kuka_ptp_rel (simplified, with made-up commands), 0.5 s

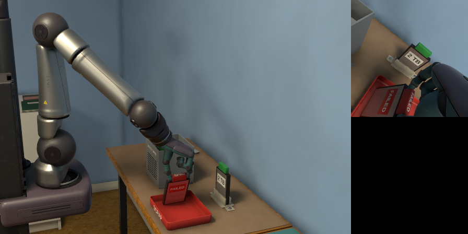R joints 19 1 -21 126 49 32 -77, 395 -167 956, 0 0 -100, 100 0 0, 27, tips 14 18 124, 15 75 125, 7 45 63, -11 43 56, -22 42 51. Torso joints 611. Camera -39 -1246 1493, 35 89 -29, 93 -36 1

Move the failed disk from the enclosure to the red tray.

PTP_REL {A1 6.88, A2 10.70, A3 -0.54, A4 -2.81, A5 14.09, A6 2.84, A7 -18.84}
GRIP(11.7)
